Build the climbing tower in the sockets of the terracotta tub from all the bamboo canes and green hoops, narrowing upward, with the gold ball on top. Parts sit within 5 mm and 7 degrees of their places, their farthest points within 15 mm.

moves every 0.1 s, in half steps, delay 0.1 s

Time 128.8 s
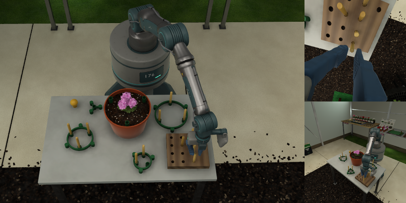C555 R562886449500600500600500503019e529780529

R500550503
R496538502
R493522502
R494510501
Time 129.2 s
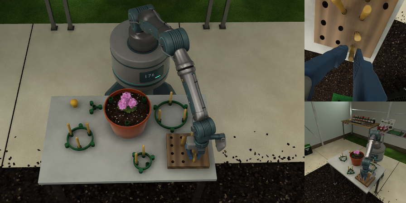C555 R561895449500600500600500504019e530785527

hold
hold
R499500502500500500481
hold
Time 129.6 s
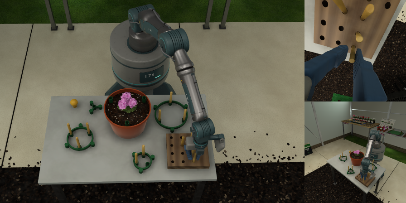C555 R561896449500600500600500504019e530786526

hold
hold
R500496503
R500476503
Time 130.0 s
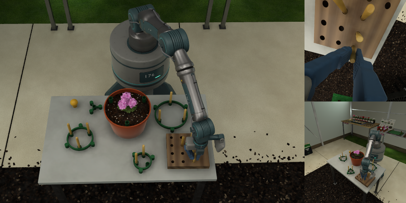C555 R561896449500600500600500504010e530786526

R496450502
R482426500498492499500
R460420501500482500500
R428440500500474500500
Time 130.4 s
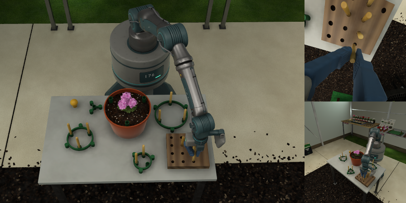C555 R559885449500600500600500507010e528780529

R399468500500468500500
R382488499500464500500
R378496498502464501500
R379506499502464501500
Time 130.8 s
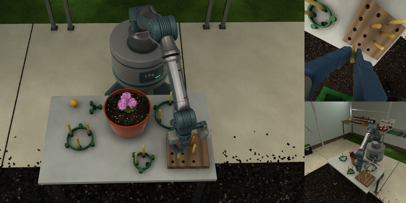C555 R538878448501600500595499530010e518772531

R382514499500464503500
R389524500499464502500
R399532500499466502500
R423542499500472500500
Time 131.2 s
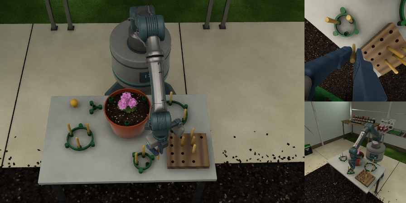C555 R515881448501600500585499553010e506770530

R450542501499478502500
R477530502
R493512502499496502500
hold
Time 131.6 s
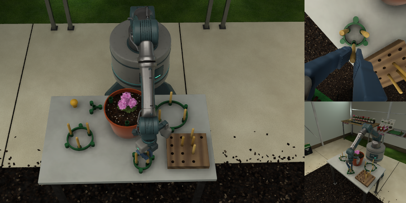C555 R505888448500600500577500564010e500773528

hold
R500508503502500501500
R502518504
R502528504
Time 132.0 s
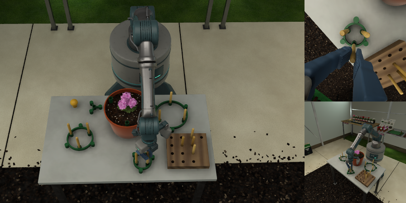C555 R505889447500600501577500564010e500773527

R500530503
R500528503
R500524503
R500526503
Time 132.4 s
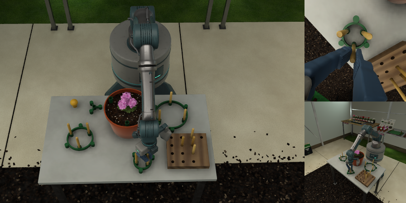C555 R505894448500600501577500564010e501776526

R500528503
hold
R500514503
hold
hold
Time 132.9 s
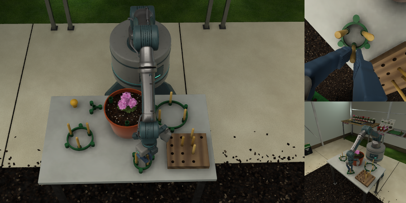C555 R505896447500600501577500564010e501777525

R500508503
R500502503500500500510
R500500503500500500509
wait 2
R502498504
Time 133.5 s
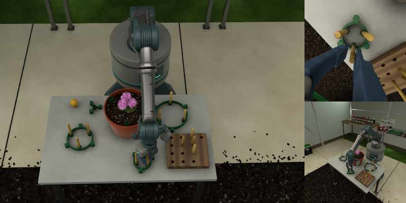C555 R505896447500600501577500564020e501777525

R503492505
R505480507
R505458504
R505436504
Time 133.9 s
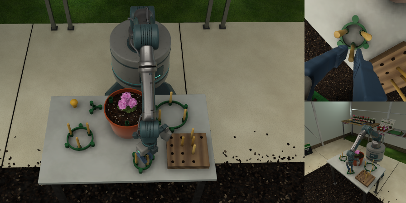C555 R506895448500600501577500564019e501776526

R514420509
R530418517
R556440533
R579466546
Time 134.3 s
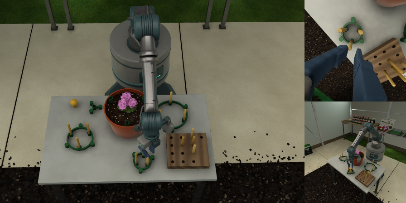C555 R509880449500600500577500564019e502768531

R591488553
R594494553
R592502555
R591506553
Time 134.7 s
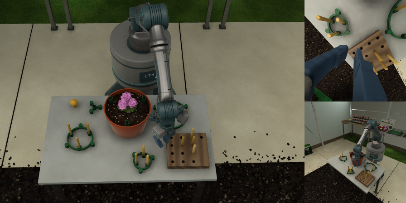C555 R526875459499600500577500564019e510761538

R588516551500502500500
R580526547
R561536537
R538538523
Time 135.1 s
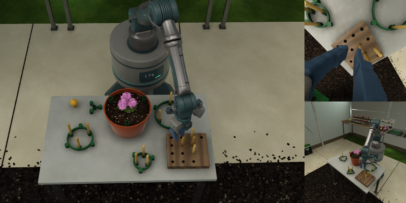C555 R543878469499600500578501563019e519759543

R517528511
hold
R499500502
hold
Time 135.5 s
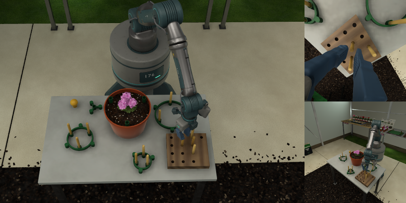C555 R548883472499600500578501563019e522760542

hold
hold
R499524502
R499546502500498497500
